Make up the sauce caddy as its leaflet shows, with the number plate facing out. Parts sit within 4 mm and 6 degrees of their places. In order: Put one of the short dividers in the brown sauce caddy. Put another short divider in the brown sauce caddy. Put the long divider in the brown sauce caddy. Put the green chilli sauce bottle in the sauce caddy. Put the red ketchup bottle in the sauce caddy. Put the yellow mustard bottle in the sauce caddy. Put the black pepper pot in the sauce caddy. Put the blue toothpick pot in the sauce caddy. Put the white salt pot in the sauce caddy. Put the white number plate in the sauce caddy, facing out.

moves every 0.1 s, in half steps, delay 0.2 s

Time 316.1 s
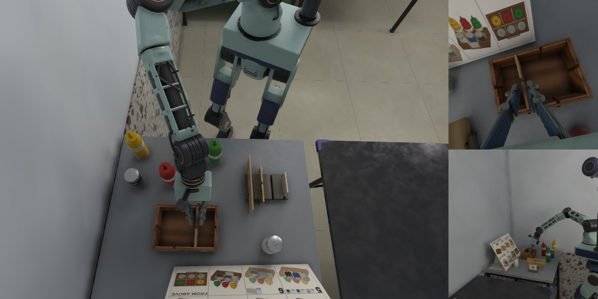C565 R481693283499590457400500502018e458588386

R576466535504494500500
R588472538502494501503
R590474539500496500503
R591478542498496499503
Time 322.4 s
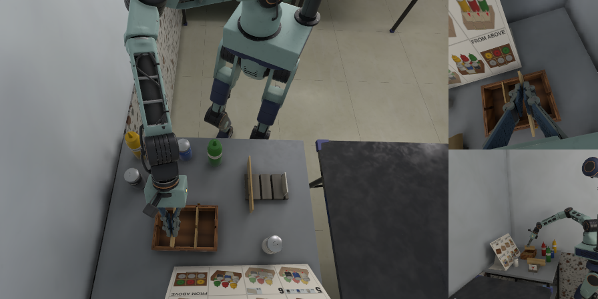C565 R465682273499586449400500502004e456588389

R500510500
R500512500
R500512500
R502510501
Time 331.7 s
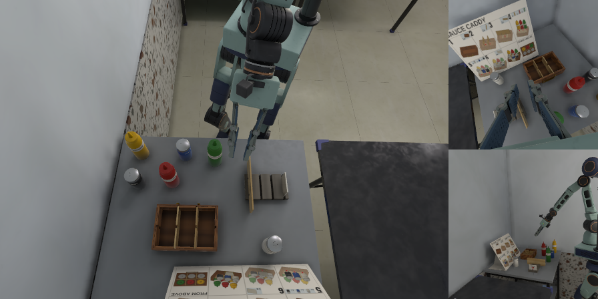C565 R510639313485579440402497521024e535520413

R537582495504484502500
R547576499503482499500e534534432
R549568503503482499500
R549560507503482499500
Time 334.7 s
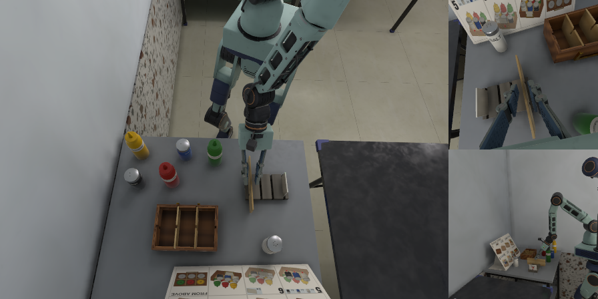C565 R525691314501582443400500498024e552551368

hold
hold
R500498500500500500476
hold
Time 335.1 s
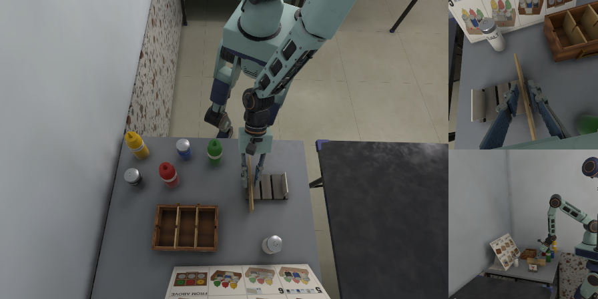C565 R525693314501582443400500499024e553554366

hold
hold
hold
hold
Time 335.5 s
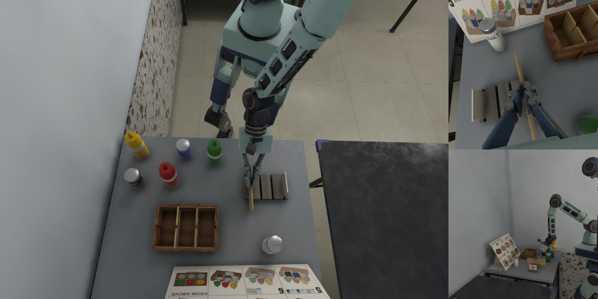C565 R525693314501582443400500499004e553553367

hold
hold
R500478500
R498458499500502500500
R487450494500512500500
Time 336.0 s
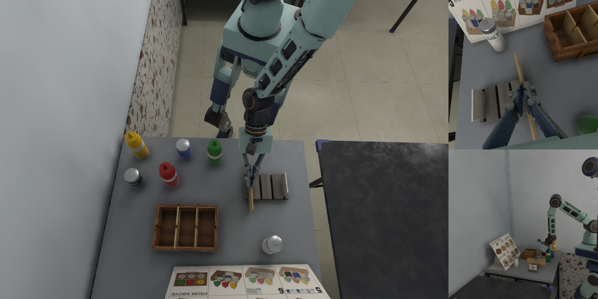C565 R525693314501582443400500499004e553552368

R476452485500526500500
R465456475500534500500
R459456470500536500500
R452460465500538500500
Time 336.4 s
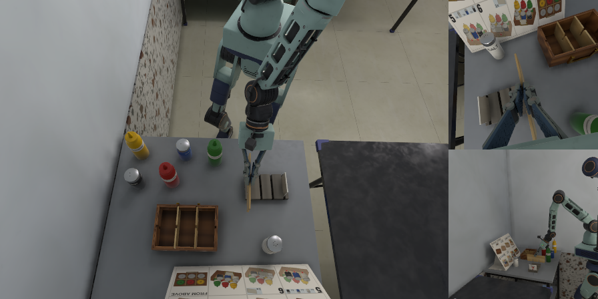C565 R522683312495582443400500508004e552545374

R449460459500538500500
R444464454500538500500
R439468452500538500500
R439476452500538500500
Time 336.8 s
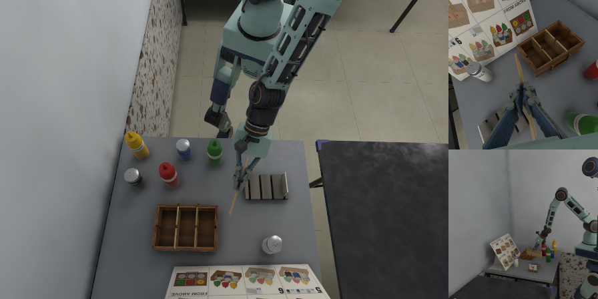C565 R511673303478582447408501539004e551541378

R437480451500538500500
R439488452499538502500
R442492454497538501500
R448498456497538501500
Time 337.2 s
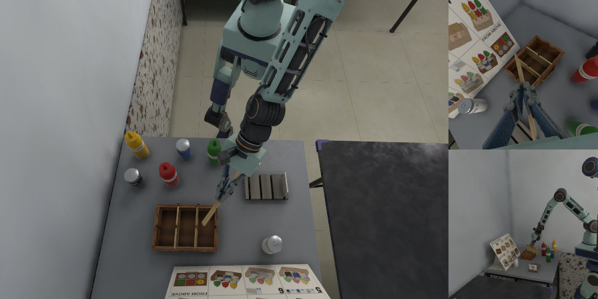C565 R497668293465583456423501563004e550545373

R450502461500536500500e512552459
R456508466500536500500e514556460
R463510470497536501500e509558462
R465512475497536501500e506560463
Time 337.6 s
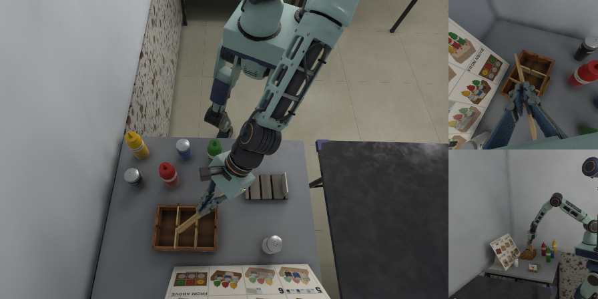C565 R487668285455583466441501581004e551553366

R468514479499538502500e502562463
R475516482499536502500e496562465
R476518485499536502500e492562470
R479518488498536499500e485560471
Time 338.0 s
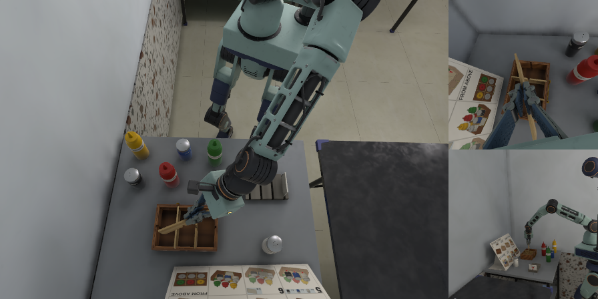C565 R479671279446582482469501595004e552569356

R482518492498534499500e484560473
R487514494500526500500e483550479
R493510497499520502500e484534486
R496504498e491516491
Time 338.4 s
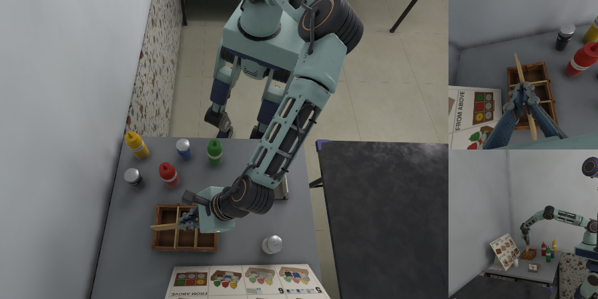C565 R475675276444582494492502600004e549579352

R498502499498502499500e497504497
hold
R500500500500500500500
hold
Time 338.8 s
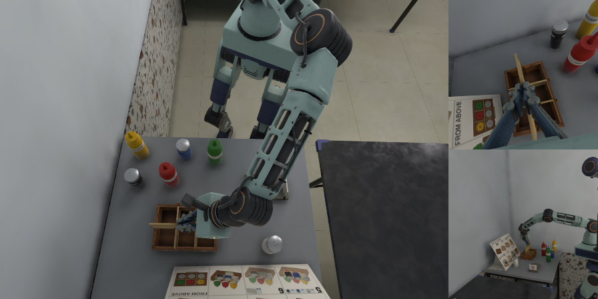C565 R474676276443582499501502600004e547584350

R502500501
R502500505501500503500
R502502510502500505500
R503504508
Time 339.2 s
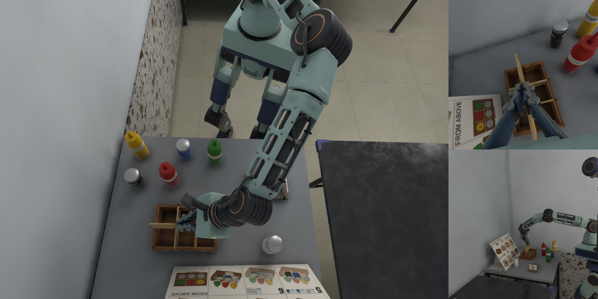C565 R474676276443582499501502600004e548584350

R500508504503500503500
R500510500502500501500
R500510500
R500510500
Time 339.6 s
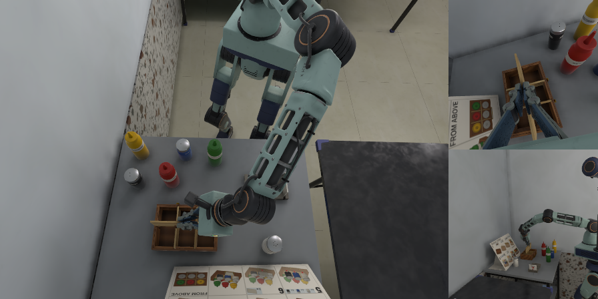C565 R474678277441580501501500600004e549585350

R500512500
R500512500
R500512500
R500512500
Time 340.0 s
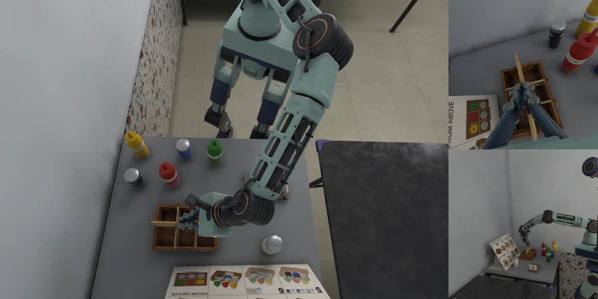C565 R474680277441581501501500600004e549587350

R502512501
R502512501
R500510500
R500510500
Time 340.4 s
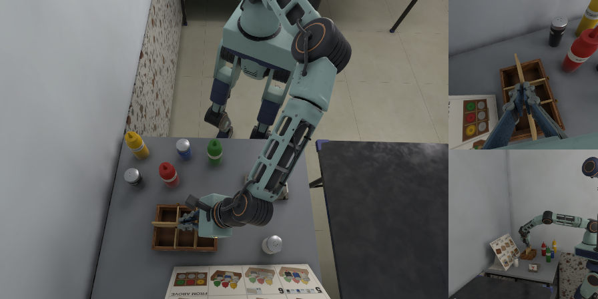C565 R474683277441581500501501600004e549588349

R500510500
R500512500
R500512500
R500510500
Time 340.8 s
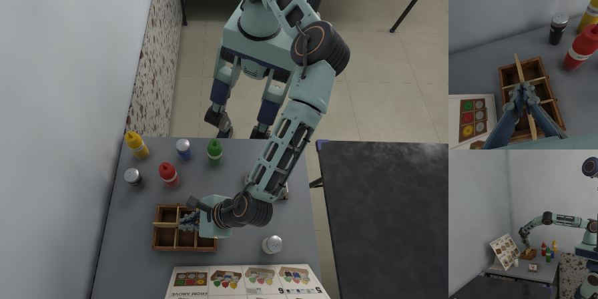C565 R474685277441581500501500600004e549590349

R500510500
R500510500
R498512499
R500512500
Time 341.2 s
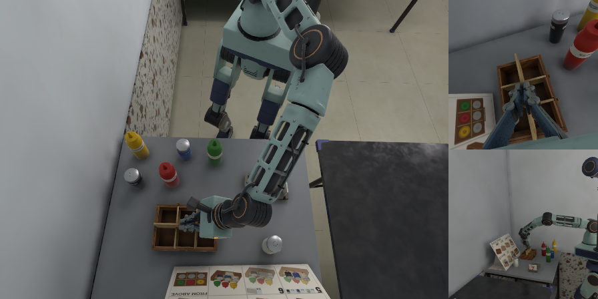C565 R475688277441581500501500600004e548591349

R499512502
R500510500
R500512500
R500512500
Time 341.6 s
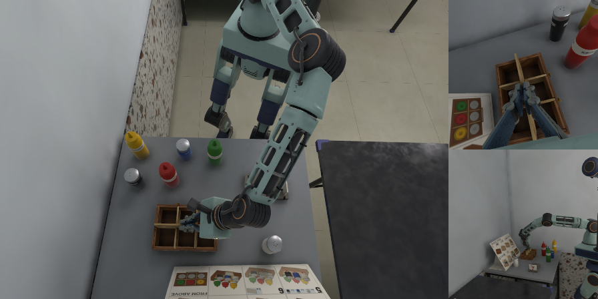C565 R474690277441581500501501600004e548593348

R500510500
R500508500
R500508500
hold
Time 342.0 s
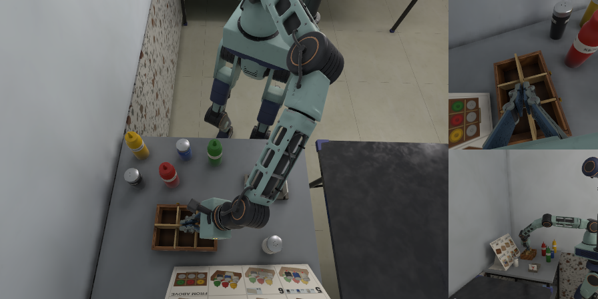C565 R474692277441581500501500600004e547595348

hold
hold
R500500500500500500500
hold
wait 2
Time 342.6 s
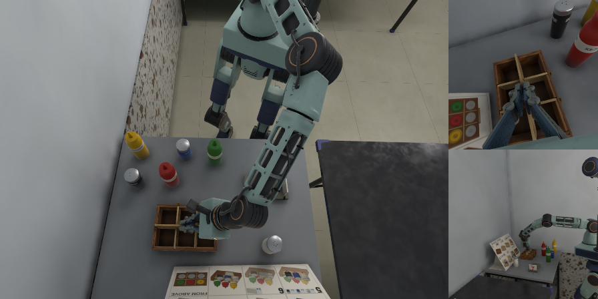C565 R474693277442581500501500600004e547594348

R500500500500500500512
hold
hold
hold
R503496499
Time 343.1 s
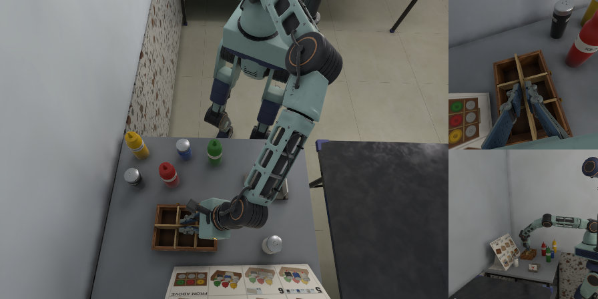C565 R474693277442581500501501600017e547594348

R509480500501500503500
R519460507
R531446523499494502500
R538440542499488502516
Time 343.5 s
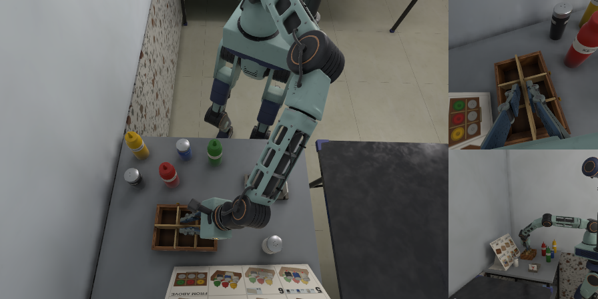C565 R475690277441581501501500600018e548594348

R548438559501488503500
R555438572501490503534
R557444577e568428562
R556446579503498503534
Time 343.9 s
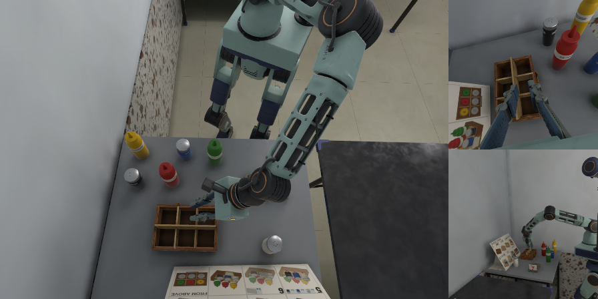C565 R485677287440580495493501600030e559577356

R557450581
R557454586503502503509
R553460591502500505500e560458580
R551472594501498507500
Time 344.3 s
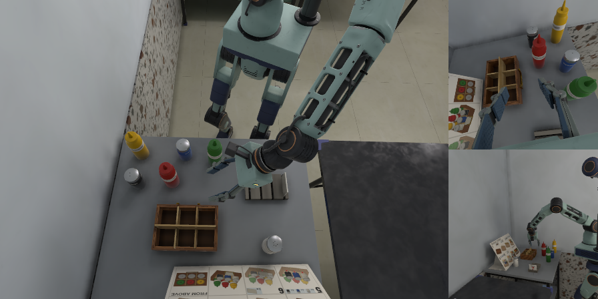C565 R497665305439579493490501600072e573561370

R544492600500494509500
R531512600500488509500
R515540593500480509500
R499560579499474511500
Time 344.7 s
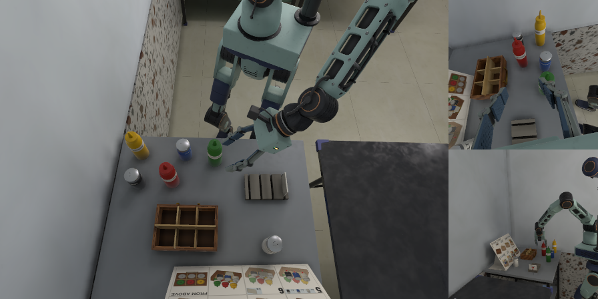C565 R508662328435575489484501599073e589552393

R488556554500476509500
R489542533502482505500
R493524515501490503500
hold
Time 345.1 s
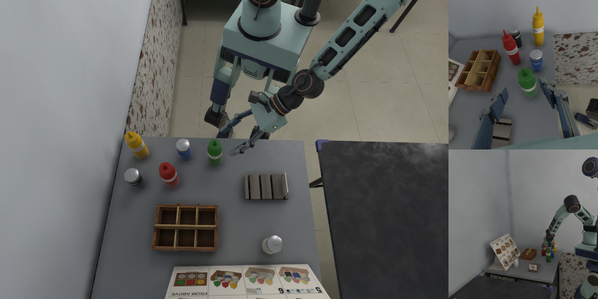C565 R507673341433571477467500594073e599561399

hold
hold
R489510499
R479522497
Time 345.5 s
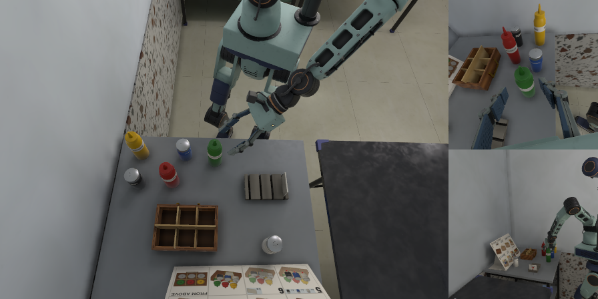C565 R507674341433571476466500594073e600562399

R472528494
R469530490
R469528490
R473526492
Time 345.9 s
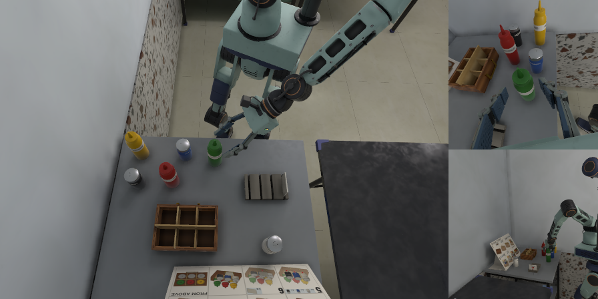C565 R501680340433571476466500594073e599567391

R479520493
R485514495
R492508498
hold
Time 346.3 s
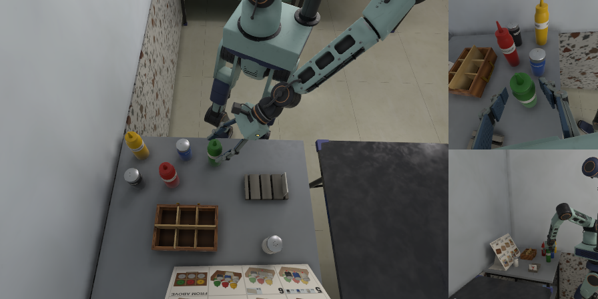C565 R496684339433571476466500594073e597571386

hold
R500500500500500500470
hold
hold
hold
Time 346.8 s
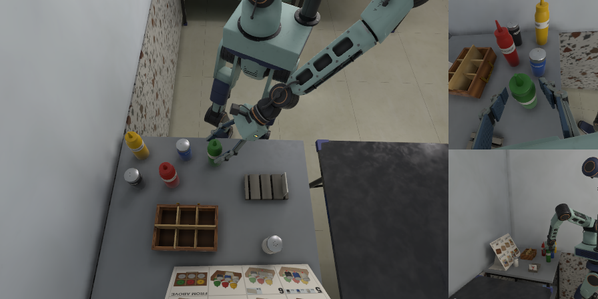C565 R496685338434571476466500594071e597572384

hold
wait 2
R500500500500500500492
hold
hold
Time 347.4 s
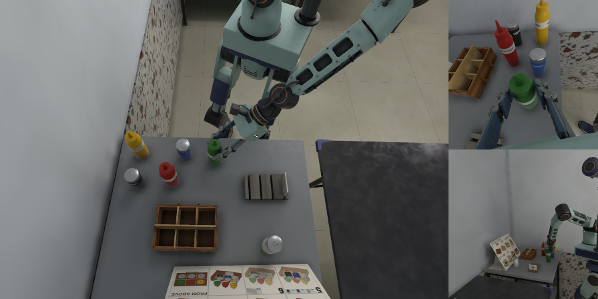C565 R496685338433571476466500594049e597572384

hold
hold
R499480497
R495460491
R482454467500494500500
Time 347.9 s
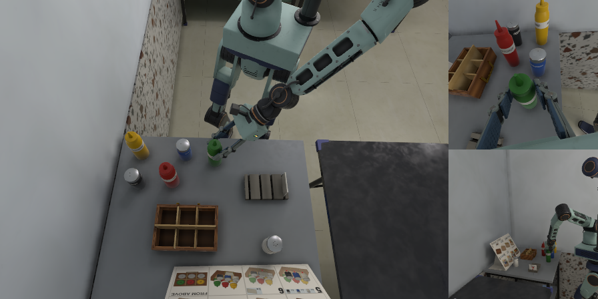C565 R496684338433571476466500594049e596571385

R468454441500490500500
R460456424500490500500
R457456421497490501500
R456458418497488501500
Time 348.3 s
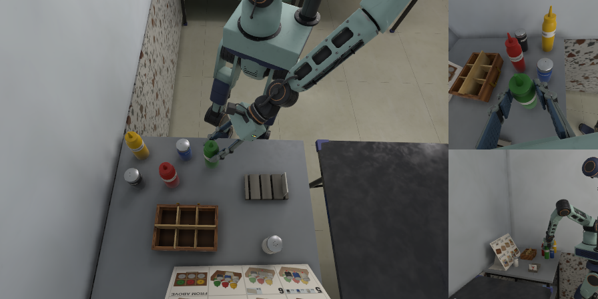C565 R491674329435571473461499592049e587562381

R456460418499490502500
R455464416499492502500
R457466416497494501500
R453468415497494501500
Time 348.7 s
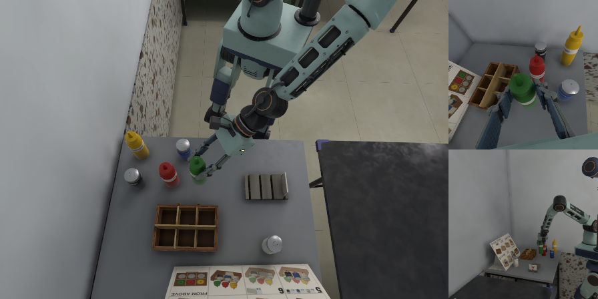C565 R481666312436571469455499589049e574557374

R454472413497494501500e438498467
R454476413499494502500e439506465
R456482414499494502500e437512464
R456490414497492501500e435520464
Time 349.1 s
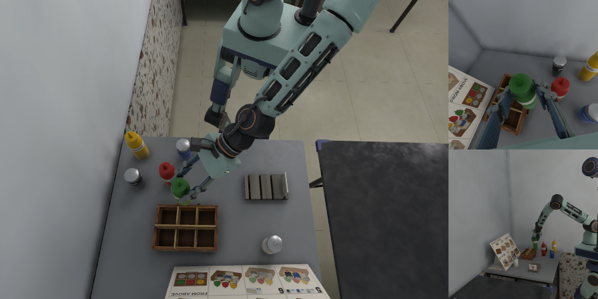C565 R472660295437570466452499588049e563555369

R459500417497490501500e439526465
R469512437497490501500e453528472
R482516459497488501500e470524479
R492512479e487514490
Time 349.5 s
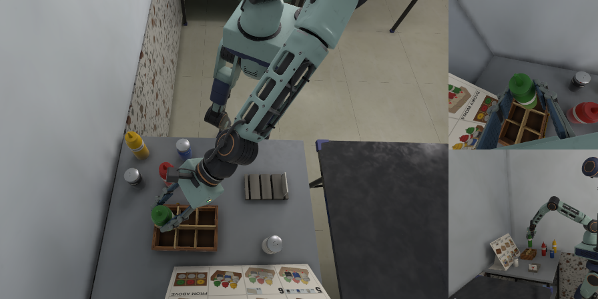C565 R462659277438570464448498586049e548560361

hold
hold
hold
R501508498501500498500
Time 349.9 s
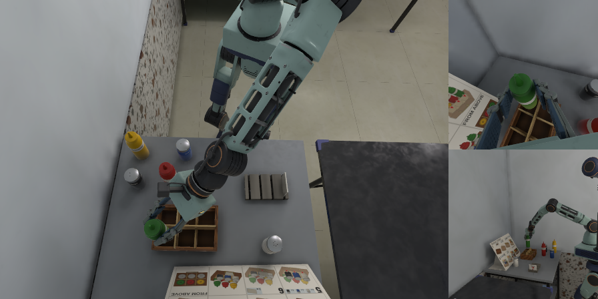C565 R459661271440569460444499583049e544563358

R500514496502500496500
R497520497
R500526500
R502536501
